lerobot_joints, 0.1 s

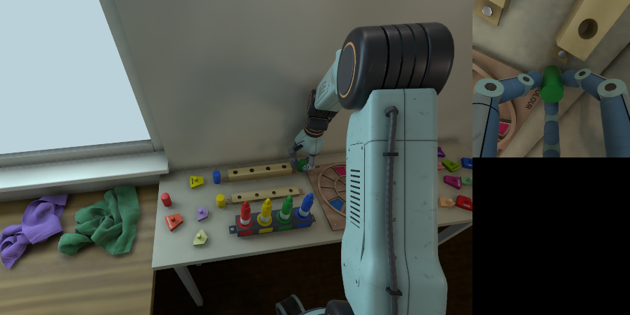R joints 34 32 98 8 43 -20, 409 -292 37, 0 0 -100, 94 -33 0, 26, tips 0 -21 146, 19 11 146, -18 11 146. Torso joints 234. Base. Camera 44 173 661, 59 -32 -74, -47 -88 0
{"j1.pos": 34.2, "j2.pos": 32.3, "j3.pos": 97.5, "j4.pos": 8.2, "j5.pos": 42.6, "j6.pos": -20.4, "grip.pos": 19, "thumb_x.pos": 0.0, "thumb_y.pos": -20.6, "thumb_z.pos": 146.3, "index_x.pos": 18.9, "index_y.pos": 11.1, "index_z.pos": 146.3, "middle_x.pos": -18.1, "middle_y.pos": 10.9, "middle_z.pos": 146.3, "t1.pos": 234.4, "forward.pos": 0.0, "left.pos": 0.0, "turn_left.pos": 0.0}

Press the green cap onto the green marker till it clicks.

{"j1.pos": 34.2, "j2.pos": 32.3, "j3.pos": 97.6, "j4.pos": 8.2, "j5.pos": 42.6, "j6.pos": -20.4, "grip.pos": 14, "thumb_x.pos": 0.0, "thumb_y.pos": -18.7, "thumb_z.pos": 146.3, "index_x.pos": 17.0, "index_y.pos": 10.0, "index_z.pos": 146.4, "middle_x.pos": -14.6, "middle_y.pos": 9.1, "middle_z.pos": 146.3, "t1.pos": 234.4, "forward.pos": -0.1, "left.pos": 0.1, "turn_left.pos": 0.0}
